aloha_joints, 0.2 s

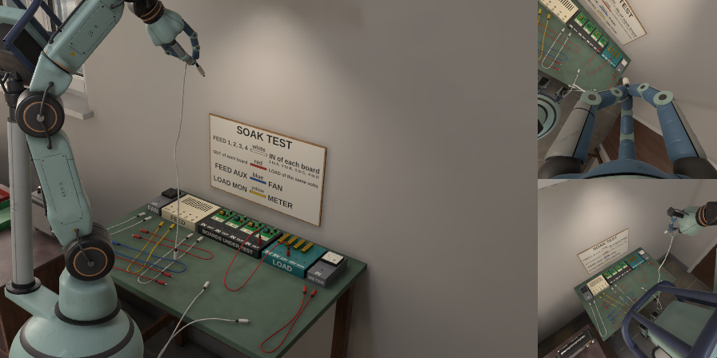R joints 35 -23 60 16 96 50, 283 -82 756, 63 -17 -76, 14 -94 32, 2, tips 0 -7 146, 9 5 147, -8 3 146. Torso joints 262. Base. Camera -765 -1051 1131, 74 51 -45, 58 -82 3
[0.610, -0.394, 1.045, 0.287, 1.676, 0.868, 0.01, 0.000, -0.007, 0.146, 0.009, 0.005, 0.147, -0.008, 0.003, 0.146, 0.262, 0.000, 0.000, 0.000]

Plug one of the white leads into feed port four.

[0.611, -0.395, 1.044, 0.289, 1.676, 0.868, 0.00, 0.000, -0.006, 0.145, 0.005, 0.004, 0.145, -0.006, 0.003, 0.145, 0.262, 0.000, 0.000, 0.000]
